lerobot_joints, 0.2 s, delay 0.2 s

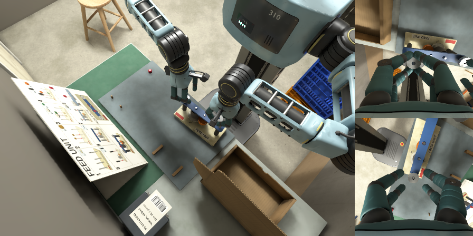R joints 86 37 -86 116 -85 82 -125, 376 -40 162, -9 21 -97, 91 40 1, 37, tips 19 -27 131, 19 27 131, -19 27 131, -19 -27 131. L joints 91 42 -90 126 -90 89 7, 362 99 159, 1 -1 -100, 23 -97 1, 0, tips 19 6 131, 19 -8 130, -19 -9 131, -19 7 131. Torso joints 741. Base. Camera 672 217 847, -28 -28 -92, -73 69 1
{"right_j1.pos": 86.0, "right_j2.pos": 37.2, "right_j3.pos": -85.7, "right_j4.pos": 116.2, "right_j5.pos": -84.9, "right_j6.pos": 82.0, "right_j7.pos": -125.3, "right_grip.pos": 33, "right_thumb_x.pos": 18.6, "right_thumb_y.pos": -26.8, "right_thumb_z.pos": 131.0, "right_index_x.pos": 18.6, "right_index_y.pos": 26.6, "right_index_z.pos": 130.8, "right_middle_x.pos": -18.6, "right_middle_y.pos": 26.8, "right_middle_z.pos": 130.9, "right_ring_x.pos": -18.6, "right_ring_y.pos": -26.8, "right_ring_z.pos": 131.2, "left_j1.pos": 91.0, "left_j2.pos": 42.2, "left_j3.pos": -90.3, "left_j4.pos": 125.7, "left_j5.pos": -90.1, "left_j6.pos": 89.5, "left_j7.pos": 6.9, "left_grip.pos": 0, "left_thumb_x.pos": 19.0, "left_thumb_y.pos": 6.0, "left_thumb_z.pos": 130.6, "left_index_x.pos": 18.6, "left_index_y.pos": -8.5, "left_index_z.pos": 130.5, "left_middle_x.pos": -18.6, "left_middle_y.pos": -9.0, "left_middle_z.pos": 131.0, "left_ring_x.pos": -18.6, "left_ring_y.pos": 7.4, "left_ring_z.pos": 130.8, "t1.pos": 740.9, "forward.pos": 0.0, "left.pos": 0.0, "turn_left.pos": 0.0}

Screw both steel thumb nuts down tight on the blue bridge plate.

{"right_j1.pos": 89.3, "right_j2.pos": 29.1, "right_j3.pos": -90.8, "right_j4.pos": 115.0, "right_j5.pos": -91.0, "right_j6.pos": 89.1, "right_j7.pos": -126.1, "right_grip.pos": 33, "right_thumb_x.pos": 18.6, "right_thumb_y.pos": -26.8, "right_thumb_z.pos": 130.9, "right_index_x.pos": 18.6, "right_index_y.pos": 27.0, "right_index_z.pos": 130.7, "right_middle_x.pos": -18.6, "right_middle_y.pos": 26.5, "right_middle_z.pos": 130.9, "right_ring_x.pos": -18.6, "right_ring_y.pos": -27.3, "right_ring_z.pos": 131.0, "left_j1.pos": 89.3, "left_j2.pos": 45.2, "left_j3.pos": -91.6, "left_j4.pos": 132.1, "left_j5.pos": -92.0, "left_j6.pos": 88.7, "left_j7.pos": 10.3, "left_grip.pos": 0, "left_thumb_x.pos": 18.2, "left_thumb_y.pos": 3.2, "left_thumb_z.pos": 129.5, "left_index_x.pos": 18.6, "left_index_y.pos": -4.3, "left_index_z.pos": 128.7, "left_middle_x.pos": -18.6, "left_middle_y.pos": -2.8, "left_middle_z.pos": 128.7, "left_ring_x.pos": -18.6, "left_ring_y.pos": 1.0, "left_ring_z.pos": 128.0, "t1.pos": 740.9, "forward.pos": 0.0, "left.pos": 0.0, "turn_left.pos": 0.0}
